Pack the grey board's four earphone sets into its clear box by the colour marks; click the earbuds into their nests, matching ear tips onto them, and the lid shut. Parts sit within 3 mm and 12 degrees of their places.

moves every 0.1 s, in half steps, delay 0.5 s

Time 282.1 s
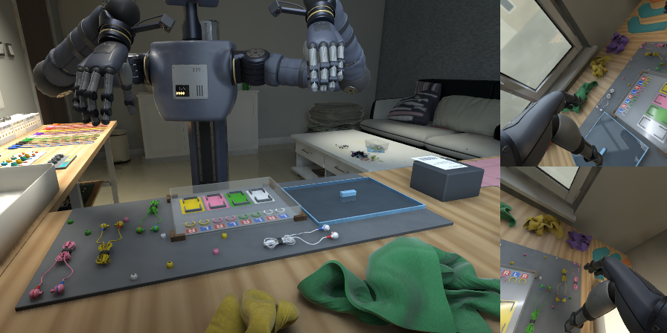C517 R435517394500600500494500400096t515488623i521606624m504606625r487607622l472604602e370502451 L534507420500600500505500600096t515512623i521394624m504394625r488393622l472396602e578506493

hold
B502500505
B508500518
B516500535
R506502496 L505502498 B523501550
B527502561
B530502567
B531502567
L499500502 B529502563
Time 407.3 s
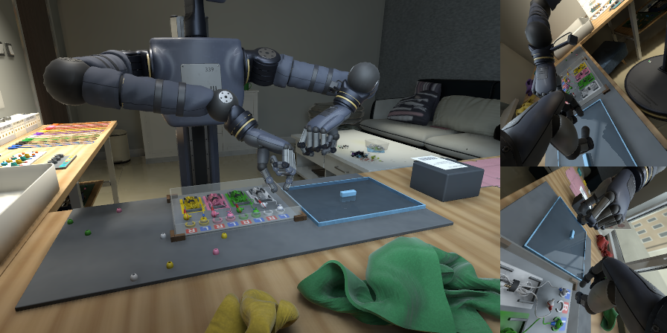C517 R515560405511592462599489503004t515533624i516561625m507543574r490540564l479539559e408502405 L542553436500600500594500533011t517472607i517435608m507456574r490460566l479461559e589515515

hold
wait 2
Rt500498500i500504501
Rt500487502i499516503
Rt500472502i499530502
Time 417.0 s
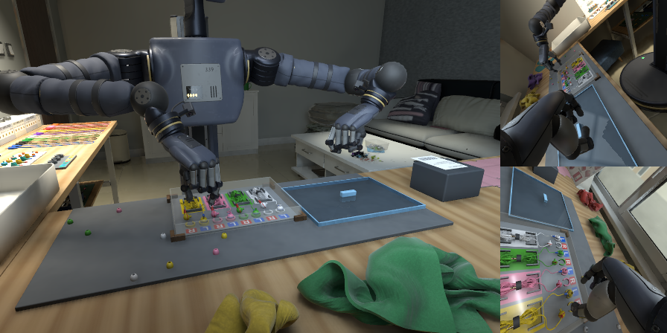C517 R474561391499600497591500459025t515516624i515568625m506544574r490541566l479539560e372508411 L560553442500600500594500533011t517472607i517435608m507456574r490460566l479461559e591511524

Rt501518495i502485495m500500497r499500497l500500498
Rt500502500i500499500m499500500r499500500l499500500
Rt499494502i498510502m500500501r500500501l500500501
Rt499490503i498513503
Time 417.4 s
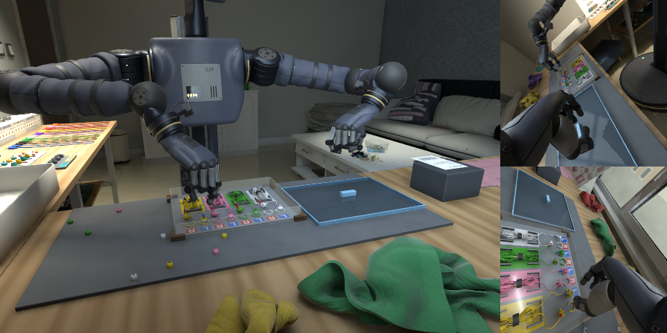C517 R474561391499600497592500460011t515528624i516563625m506543574r490541566l479539559e372508411 L560553442500600500594500533011t517472607i517435608m507456574r490460566l479461559e591511524

R499510501
R499524501
R500536500
R501536499
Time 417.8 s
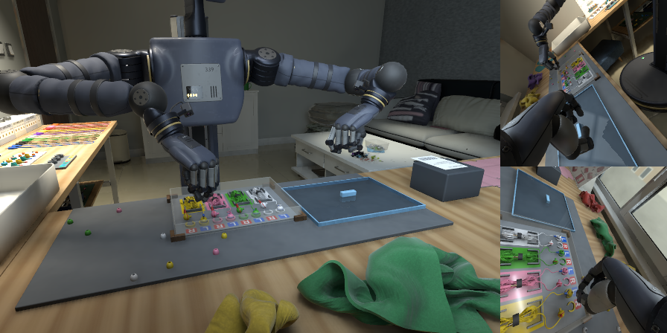C517 R474561391499600497592500460000t516539621i517552622m506544572r490540564l478539558e372508411 L560553442500600500594500533011t517472607i517435608m507456574r490460566l479461559e591511524

R500536500
R499532501
R499522501
hold
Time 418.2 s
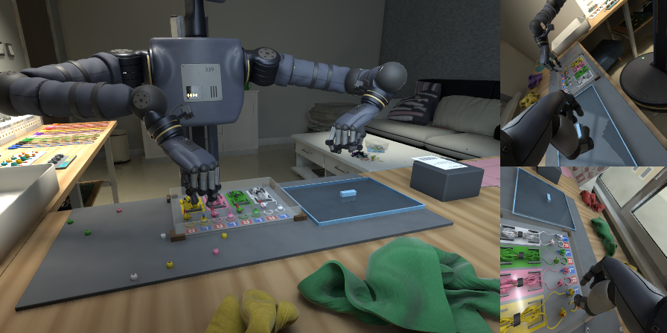C517 R473563391499600497592500460010t515529624i515564625m506544574r490541566l479539559e372509412 L560553442500600500594500533011t517472607i517435608m507456574r490460566l479461559e591511524

hold
R500500500t500502500
Rt500506500i500497500
hold
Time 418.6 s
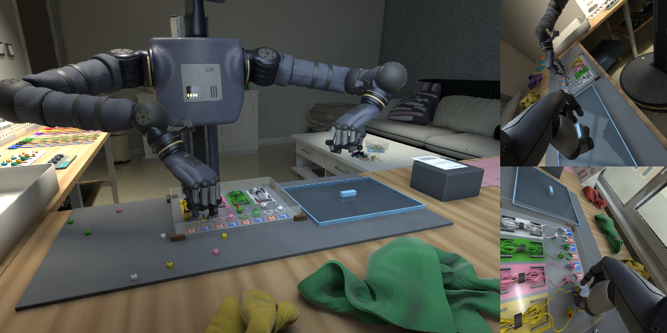C517 R474571391499600497592500460010t515529624i515564625m506544574r490541566l479539559e373513412 L560553442500600500594500533011t517472607i517435608m507456574r490460566l479461559e591511524

Rt500505500i500496500
Rt500501500i500501500
Rt501505498i501496499m500500499r500500499l500500499
Rt501504498m500500497r500500497l500500497
Rt500504499
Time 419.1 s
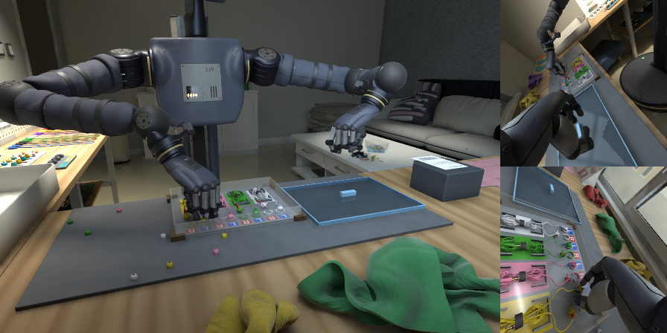C517 R474572391499600497592500460006t515532624i515563625m506544574r490541566l479539559e373513412 L560553442500600500594500533011t517472607i517435608m507456574r490460566l479461559e591511524

Rm500500497r500500497
Rm500500497r500501498l501501498
hold
Rt501503499r500501499
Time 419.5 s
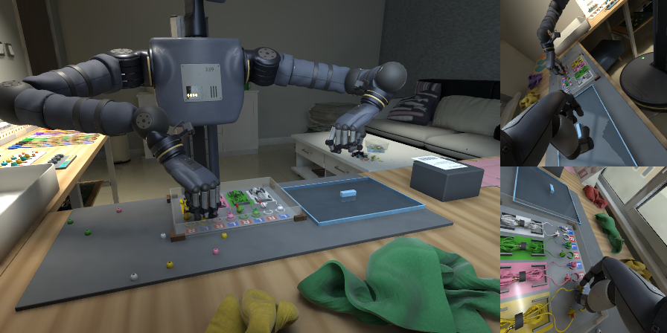C517 R474572391499600497592500460003t515535624i516561625m506544573r490541565l478539559e373513412 L560553442500600500594500533011t517472607i517435608m507456574r490460566l479461559e591511524

R500500500
R500498500
R500492500494496500500
R500486503484488499500
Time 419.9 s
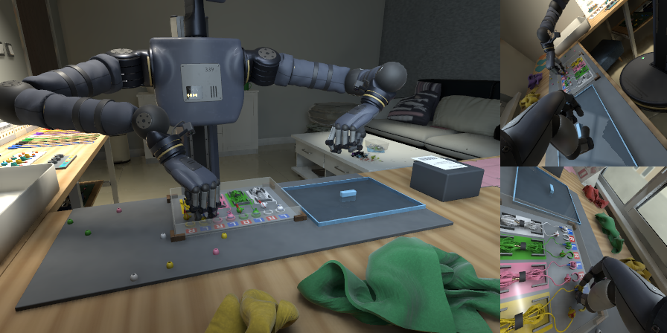C517 R474572391499600497592500460002t515536624i516561625m506544569r490541562l479540556e373513412 L560553442500600500594500533011t517472607i517435608m507456574r490460566l479461559e591511524

R499486507470478500500
R498492511457470499500e480494506
R498498511459468497500e478500509
R497500506470476497500
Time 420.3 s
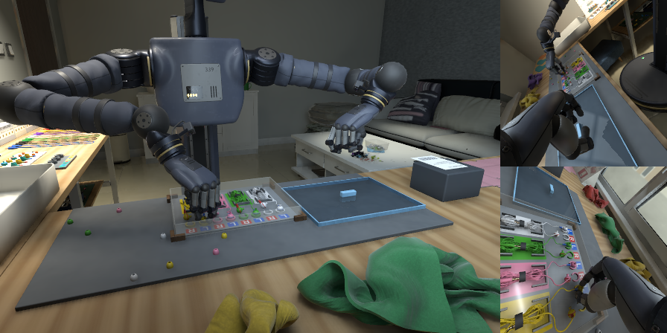C517 R474571391499600496592500460001t515536624i516561625m506544569r490542561l479540555e373513412 L560553442500600500594500533011t517472607i517435608m507456574r490460566l479461559e591511524

R499502504483486498500
R500500503493494499500i500497499m500500499r499500499
R500500500
Rl500500499
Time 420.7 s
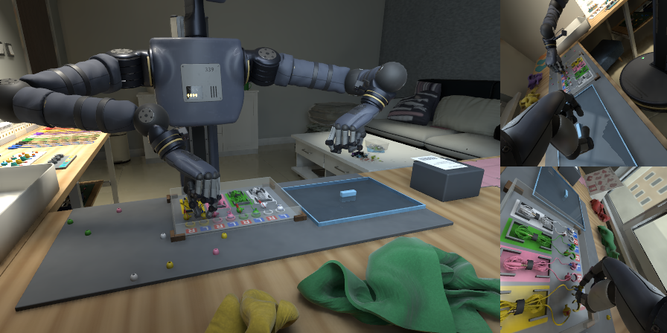C517 R473569392502596472597492478001t515536624i516561625m506544569r490542561l479540555e370512413 L560553442500600500594500533011t517472607i517435608m507456574r490460566l479461559e591511524

Rt500503499i500497499m500500499r500500499
hold
Rt500504499
hold
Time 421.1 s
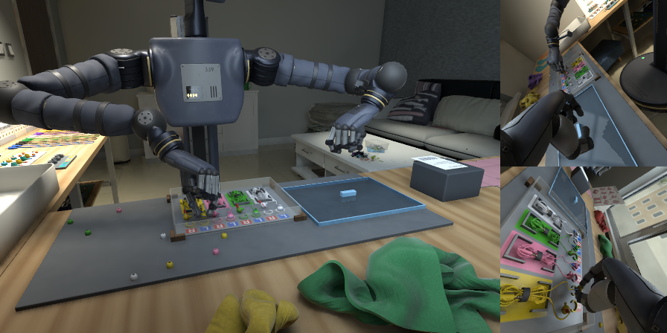C517 R473569392506592462599489488001t515536624i516560625m506544568r490541561l479540555e368513414 L560553442500600500594500533011t517472607i517435608m507456574r490460566l479461559e591511524

Ri500496499m500500499
hold
Rr500501499
R500502500501504499500i501496499l500501499
R500506497504512498500t501504499m500500499
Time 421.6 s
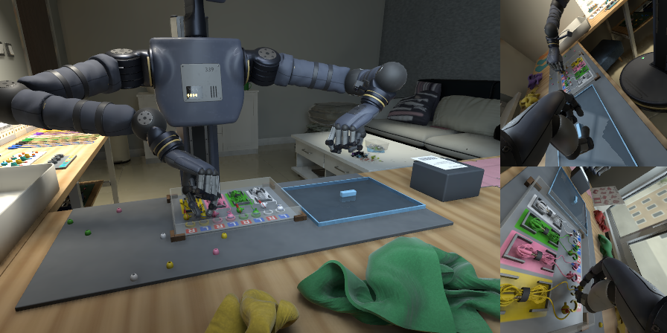C517 R473569392506592462599489488001t515536624i516560625m506544567r490541560l479540554e367513414 L560553442500600500594500533011t517472607i517435608m507456574r490460566l479461559e591511524

R500508497506514500500t501505499r500500499
R499510499506510500500
R500508500
R500504500500502500500
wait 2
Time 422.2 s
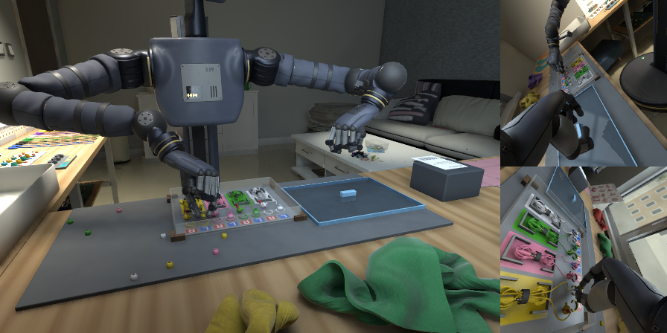C517 R473570392505593464598488484001t515536624i516560625m506544566r490542559l478541553e368515415 L560553442500600500594500533011t517472607i517435608m507456574r490460566l479461559e591511524

Ri500496499
Rt500502499i500498499
Rt500499500i500501500
Rt500498500i500502500
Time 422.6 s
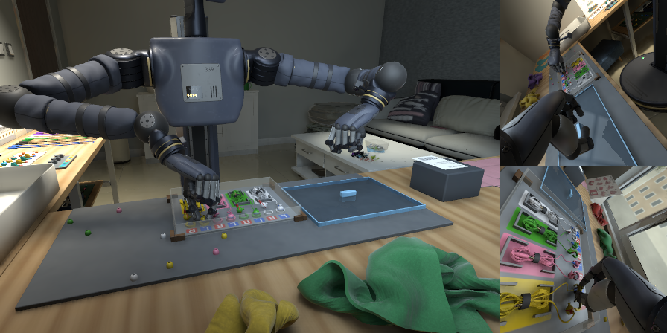C517 R473571391504594465597488479001t515536624i516560625m506544566r490542559l478541553e368516415 L560553442500600500594500533011t517472607i517435608m507456574r490460566l479461559e591511524

Rt500497500i500503500
hold
Rt500497500m500500501r500500501l500500501
Rt500497500m500500502r500500502
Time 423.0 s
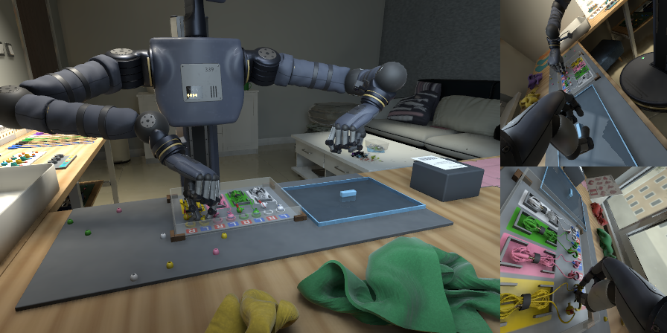C517 R473571392504594465597488479001t515536624i516560625m507544566r490542559l478541553e368516415 L560553442500600500594500533011t517472607i517435608m507456574r490460566l479461559e591511524

Rl500500502
Rt500497500i500499500m500500502
Rr500499501l500499501
hold
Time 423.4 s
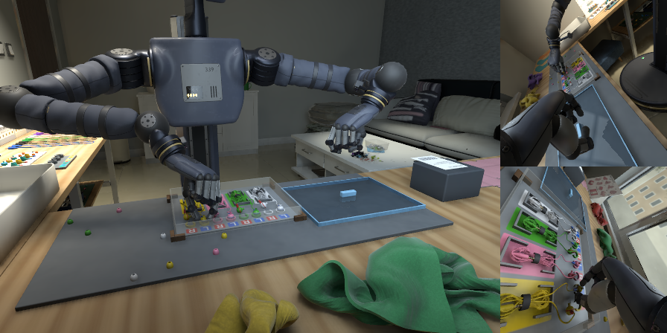C517 R473571392504594465597488479006t515533624i516563625m507544566r490542559l478541553e368516415 L560553442500600500594500533011t517472607i517435608m507456574r490460566l479461559e591511524

Rt500498501 Lt500501501i499498503
Rl501500500 Lt501507510i498490512
Rt500498501 Lt500522517i497474517
Lt499532515i499466512
Lt500532506i500473503
Lt498519500i501486498
Rt500497501 Lt498509499
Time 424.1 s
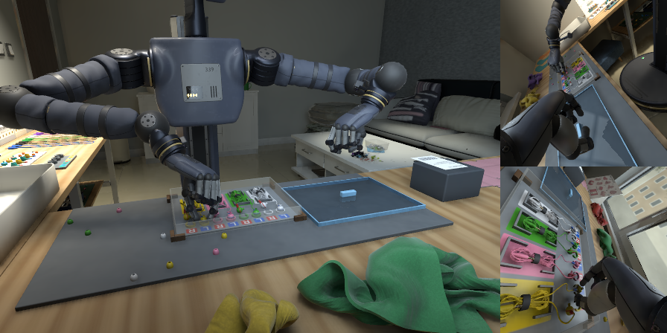C517 R473571392504594465597488479008t515531624i516562625m507544568r490541561l478540555e369516415 L560553442500600500594500533012t517472607i517434610m507456574r490460566l479461559e591511524

Lt498503499
Li500499500
L500500500
R499494499 L491502492500496500500t500491502i500514502
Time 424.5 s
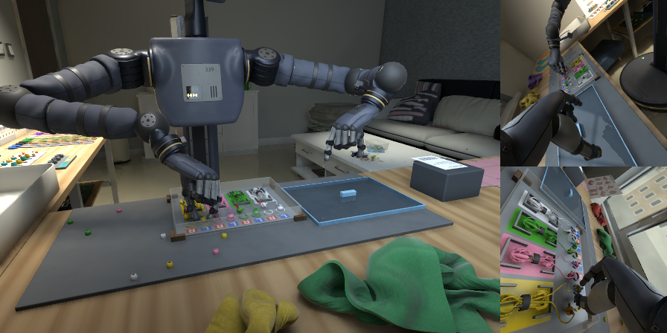C517 R473571392504594465597489479007t515531624i516562625m507544568r490541561l479540555e369516415 L560553442500600500594500533065t517507624i515398624m507456574r490460566l479461559e591511524

R499474499 L471506476499482499500t500485502i500519502
R500464500m500500501r500500501l500500501 L443510456496468496500
R500476500t500501499i499501500m500500502r500500502l500500502 L415514436490458491500i500512500
R499492501l500499503 L398518422482454487500i500512500
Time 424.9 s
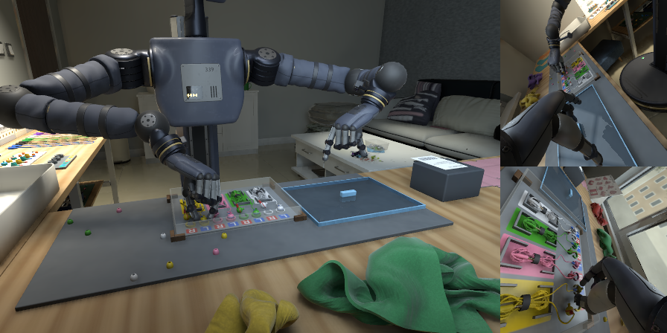C517 R473571392504594465597489479007t515531624i516562625m507544568r490541561l479540555e369516415 L560553442500600500594500533072t515512623i515394623m507456574r490460566l479461559e591511524

Ri499501501m500500502r500500502 L389518420472460480500t500498498i500512500e486530433
Rm500500502r500500502l501499502 L392516422465468473500t500493499i500512500e478532417
Rm500500502r500500502 L397514429460478466500t500490500i500512500e466544407
Rm500500502 L401516430457486461500t500489500i500505500
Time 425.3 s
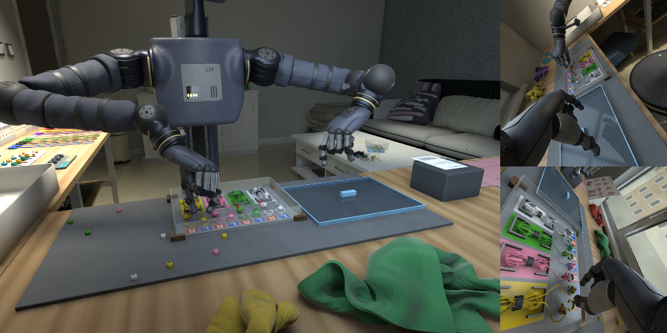C517 R473566392504594465597488479010t515528625i516562625m507544569r490541562l478540556e368514414 L552555435502600499588499548048t515497627i515412625m507456574r490460566l479461559e590512522

Rm499500502r500499501 L414514440460492463500t500489500i500506500
L433510455466494469500t500490500
Rm500500502 L461506475478496480500t500489500
Rm500500501 L484502491t500498499i500504499
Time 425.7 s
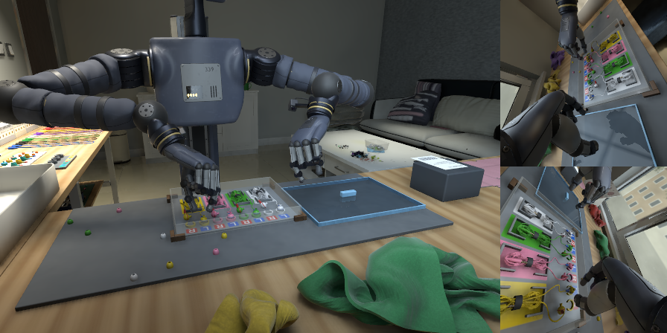C517 R473566392504594465597489479009t515530624i515564626m507544571r490541564l479539559e368513414 L531559418521596482571498570035t515492624i515427625m507456574r490460566l479461559e587519507

Lt501488497i502514496m500500499r500499498l500499499
Lt500496500i500499500m500500501r500499500l500499500
Lt500491498i501506498m500500499r500500499l500500499
Lt499504501i499492502m499500500r500500501l501500500
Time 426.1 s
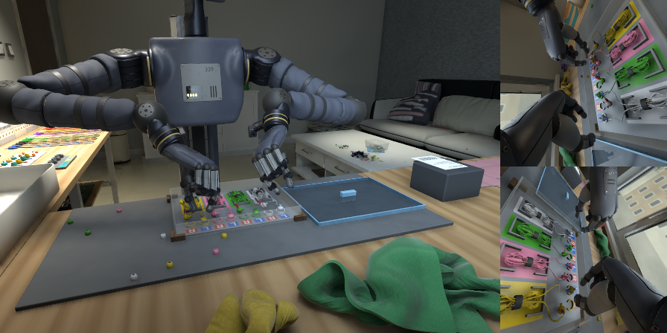C517 R473566392504594465597489479009t515530624i515564626m506543573r490540566l479539559e368513414 L515561405544581461566500575019t515479625i515434626m507456574r490460566l479461559e576531489

Lt499501501i499495501m499500500l501500501
Lm500500501
hold
hold
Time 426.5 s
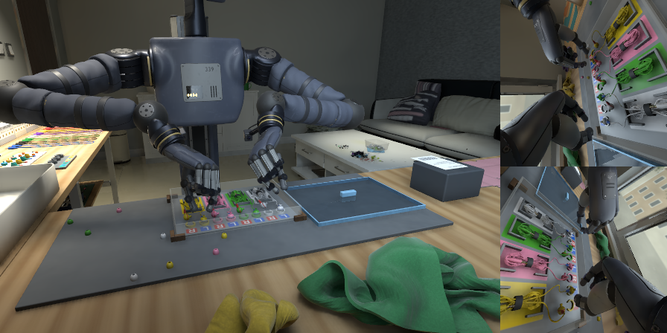C517 R473566392504594465597489479009t515530624i515564626m506543574r490540566l479539559e368513414 L514561405546579460566500575007t516470624i516441624m507456574r490459565l478461559e574533486

L503514500
L503530500
L501538501
L500536500
L500534500
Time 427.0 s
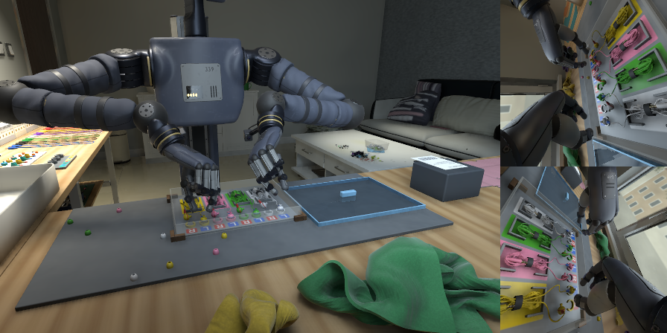C517 R473566392504594465597489479009t515530624i515564626m506543574r490540566l479539559e368513414 L514561405546579460566500575010t515471624i515436625m506456574r490459566l479461560e574533487

L500528500
L499518501
hold
hold
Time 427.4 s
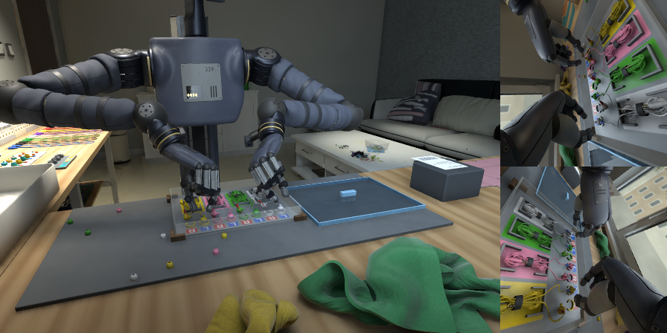C517 R473566392504594465597489479009t515530624i515564626m506543574r490540566l479539559e368513414 L515566405546579460566500575010t515471625i515435625m506456574r490459566l479461560e573535488

hold
Lt500494500i500504500
hold
Lt500494500i500504500
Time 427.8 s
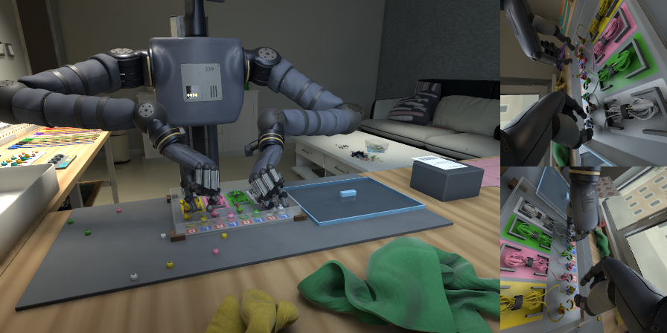C517 R473566392504594465597489479009t515530624i515564626m506543574r490540566l479539559e368513414 L515572405546579460566500575010t515471625i515435625m506456574r490459566l479461560e573537490

Lt500500499i500505500
hold
Lt500497499i500501499
Lt501493499i501503499m500500498r500500498l500500498
Lm500500497r500500497
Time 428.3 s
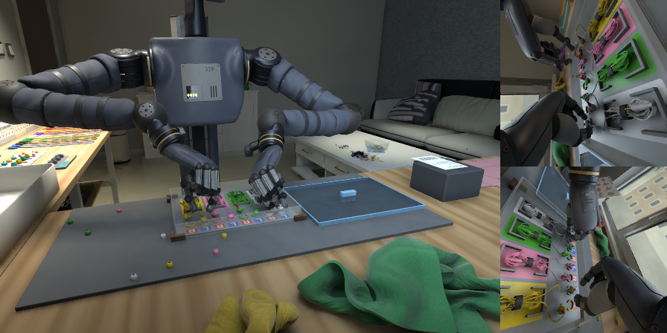C517 R473566392504594465597489479009t515530624i515564626m506543574r490540566l479539559e368513414 L514572405546579460566500575005t515468625i515439625m506456574r490459566l479461560e573538490

Lm500500497l500500497
L500500500i500504499m500500497r500500497
Lm500500497l500500498
Lr500499498
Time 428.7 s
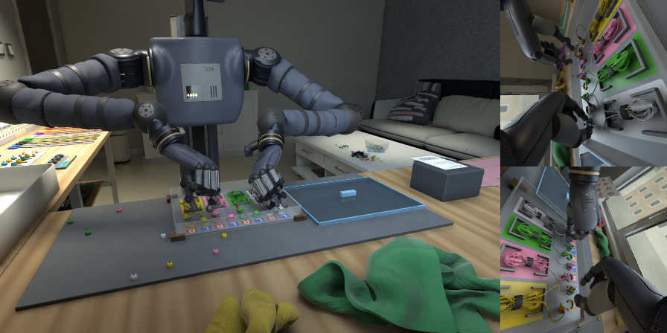C517 R473566392504594465597488479009t515530624i515564626m506543574r490540566l479539559e368513414 L514572405546579460566500575004t515467624i516441625m506456574r490459566l479461560e573537490

hold
hold
L499500499500488500500
L500498497500478500500
L498500496500472500500
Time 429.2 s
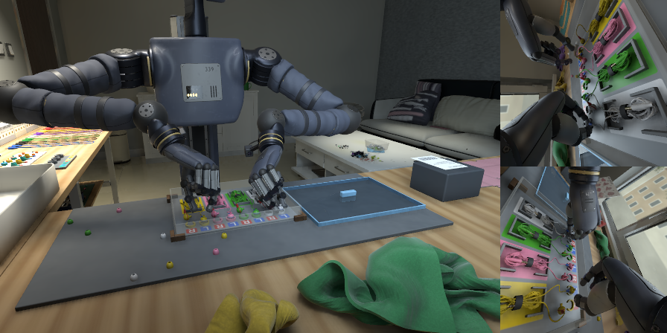C517 R473566392504594465597489479009t515530624i515564626m506543574r490540566l479539559e368513414 L514572405546579460566500575003t515466624i516441625m507456570r490460562l479460556e573537490

L497500497500474500500e475514474
L499500499500484500500
L500500500499494499500
L500500500
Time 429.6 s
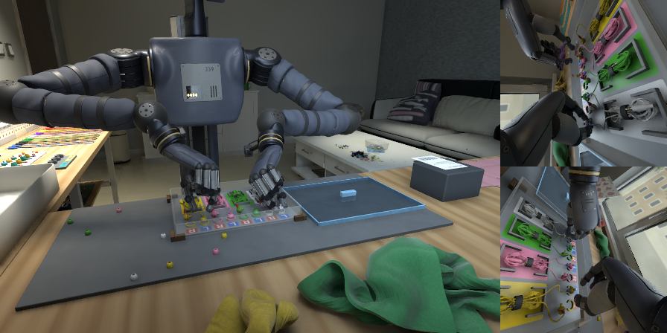C517 R473566392504594465597489479009t515530624i515564626m506543574r490540566l479539559e368513414 L515572405547579461564500577002t515466624i516441626m507456569r490459561l479460556e572538489

hold
Lt500497499i500503499
Lt500499500i500501500
Lt500501500i500499500
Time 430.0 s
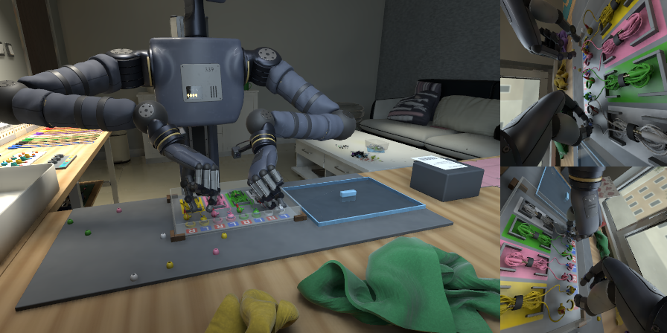C517 R473566392504594465597489479009t515530624i515564626m506543574r490540566l479539559e368513414 L514572405553579470550500587002t515466624i516441625m507456569r490459561l479460556e567541485

Lt500502500i500498500
Lt500503500i499497500
hold
hold
